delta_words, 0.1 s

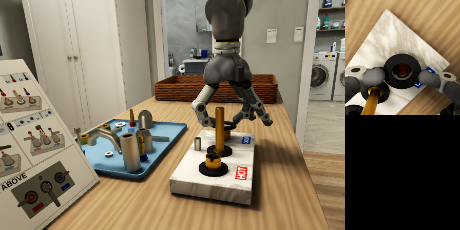R 127 202 595, -1 100 4, 96 -1 29, 46, tips 0 -37 159, 30 100 174, 0 33 161, -30 108 171. Base. Camera 1117, -1 28 96, 100 5 0

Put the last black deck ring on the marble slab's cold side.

R down 3 tipaway 0 close 15t500504499i500500499m500495499r500503497 B500500500
